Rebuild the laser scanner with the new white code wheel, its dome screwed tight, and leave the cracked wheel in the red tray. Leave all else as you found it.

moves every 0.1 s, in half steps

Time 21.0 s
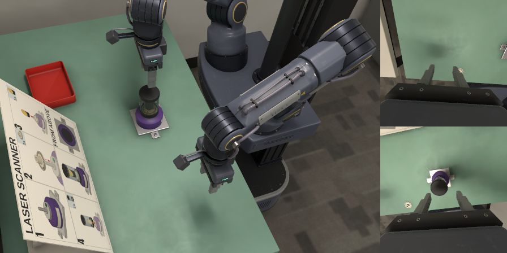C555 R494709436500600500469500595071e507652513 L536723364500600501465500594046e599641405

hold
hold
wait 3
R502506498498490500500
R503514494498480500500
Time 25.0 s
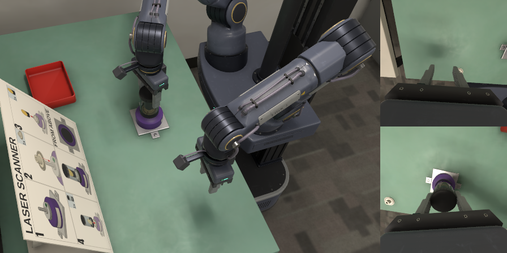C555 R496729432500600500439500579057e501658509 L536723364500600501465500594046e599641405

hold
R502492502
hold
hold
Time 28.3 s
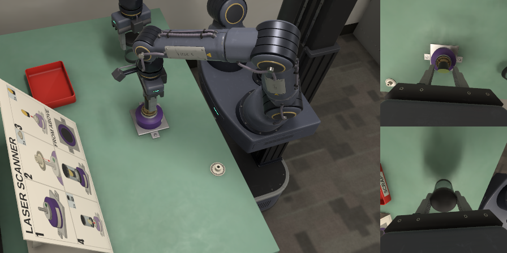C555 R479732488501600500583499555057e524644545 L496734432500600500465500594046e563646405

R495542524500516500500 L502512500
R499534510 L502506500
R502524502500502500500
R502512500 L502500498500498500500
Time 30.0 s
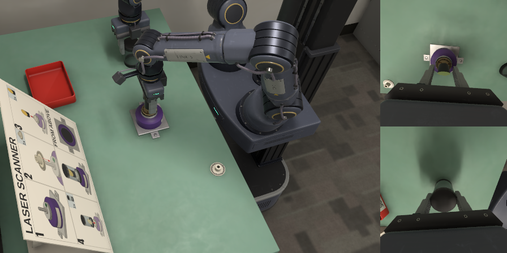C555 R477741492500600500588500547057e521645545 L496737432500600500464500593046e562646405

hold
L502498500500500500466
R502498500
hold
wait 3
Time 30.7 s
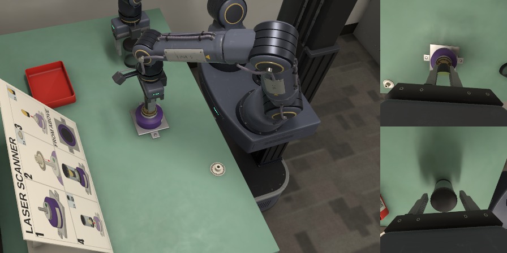C555 R477741492500600500588500547080e521645545 L496737432500600500464500593027e562646405

R502486500 L502486500
R502468500 L502472500
R505444494500504502500 L502454500
R505432489500510500500 L504448496
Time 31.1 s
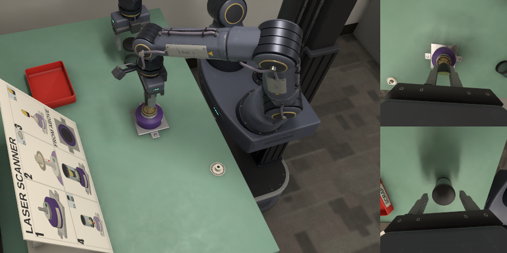C555 R478734491500600500589500545080e524644546 L496730432500600500464500593027e564645406

R511446473500520500500 L517462472
R515472459500530500500 L530486443
R517490452500538500500 L543504418500500500500
R515498451500540500500 L548514407
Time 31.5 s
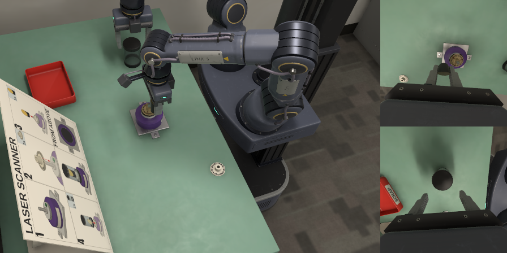C555 R480728483500600500597500524080e524643544 L502728420500600500464500593027e572643403

R515500451500540500500 L551524405
R517500452500538500500 L548536409
R517500454498538500500 L546548414
R515500451498538500500 L543556416
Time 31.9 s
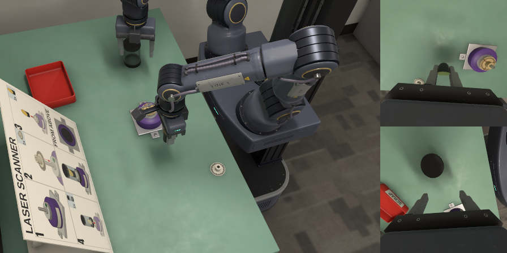C555 R483728473500600500600500497080e521643538 L512737401500600500464500593027e581643401

R515498453500538500500 L541556422
R515498453500540502500 L541556424
R517500454498540502500 L532552443
R517500454498538500500 L520546466
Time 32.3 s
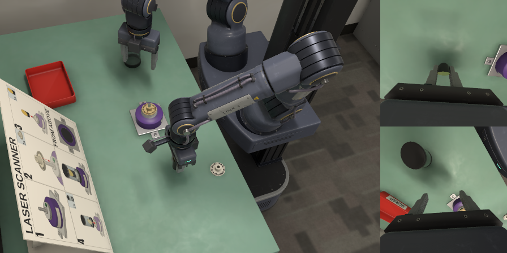C555 R486728463499600500595500469080e519644531 L519748387500600500464500593027e582644398

R515500453500538500500 L510538485
R515498453500538500500 L503532494
R515498453498538500500 L502522500
R517498454498538500500 L502512502
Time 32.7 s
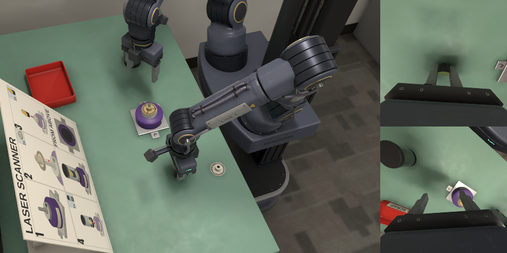C555 R489728454500600500583500444080e518644523 L519754386500600500464500593027e579646396

R515500455500538502500
R517500454500538502500
R515500455498538500500
R515498455498538500500
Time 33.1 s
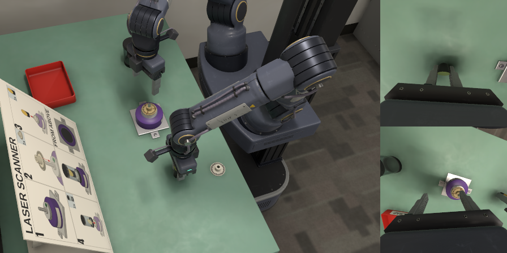C555 R492728444499600500565500424080e518645515 L519754386500600500464500593027e579646395

R515498453498540500500
R517500454500538500500
R515510457500536500500
R512522461500532502500
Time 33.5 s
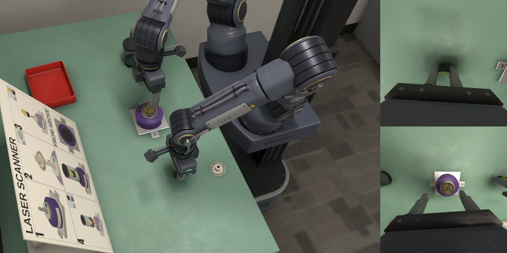C555 R495730434499600500542500409080e519647506 L519754386500600500464500593027e579646395

R509538475498522502500
R505548492498508500500
R502546502
R500532502e487510494
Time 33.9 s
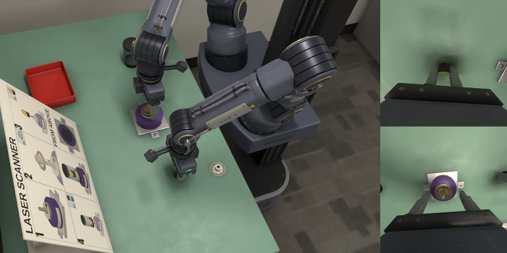C555 R496739432499600500536500407080e518649501 L519754386500600500464500593027e579646395

R502516502
R500508502
R502502502
hold
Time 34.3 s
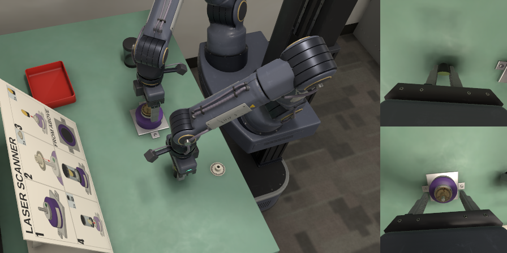C555 R496741432499600500536500407080e517650501 L519754386500600500464500593027e579646395

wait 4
R500498504 L500498504
hold
hold
hold
R500498504500500500460 L502500502500500500517
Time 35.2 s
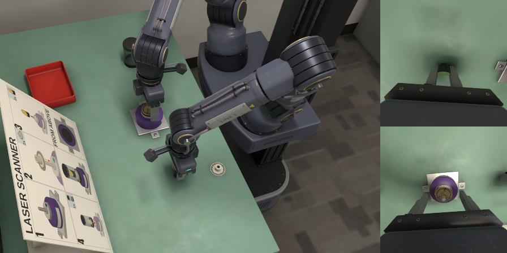C555 R496741432499600499536500407080e517650501 L519754386500600500464500593027e579646395

R499498506500500500460
R500498504500500500460
hold
R500500502500500500460
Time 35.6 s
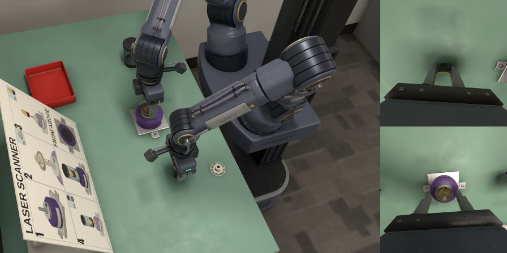C555 R495740432499600500536500407056e517650501 L519755386500600500464500593041e579646395

R500500502500500500460
R502498502500500500460
R502498502
hold
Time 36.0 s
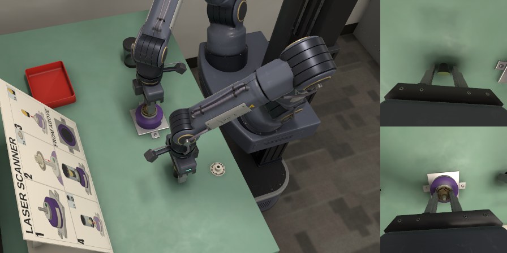C555 R495740432499600500536500407021e517650501 L519755386500600500464500593044e579646395

hold
hold
R499486506 L500482502
R499470506 L500464502
